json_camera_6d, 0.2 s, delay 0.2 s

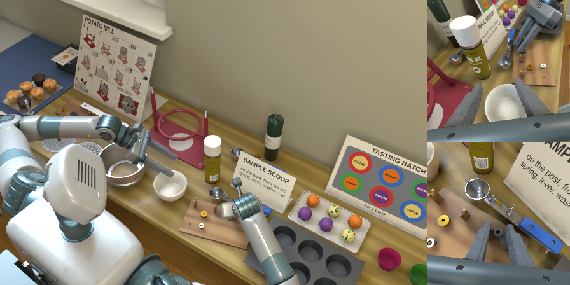R 80 242 1547, -7 20 98, 99 -8 8, 33. L -149 80 1550, 76 50 42, -9 72 -69, 68. Base. Camera 1317, 1 -69 -72
{"right": {"position": [0.080, 0.242, 1.547], "rotation": [-0.091, -0.977, 0.192, 0.994, -0.077, 0.083], "gripper": 0.033}, "left": {"position": [-0.149, 0.080, 1.550], "rotation": [0.648, -0.485, -0.588, -0.088, 0.718, -0.690], "gripper": 0.068}, "base": [0.000, 0.000, 0.000]}

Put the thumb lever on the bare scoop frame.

{"right": {"position": [0.080, 0.243, 1.546], "rotation": [-0.091, -0.977, 0.195, 0.994, -0.076, 0.083], "gripper": 0.011}, "left": {"position": [-0.149, 0.080, 1.550], "rotation": [0.648, -0.485, -0.588, -0.088, 0.718, -0.690], "gripper": 0.068}, "base": [0.000, 0.000, 0.000]}
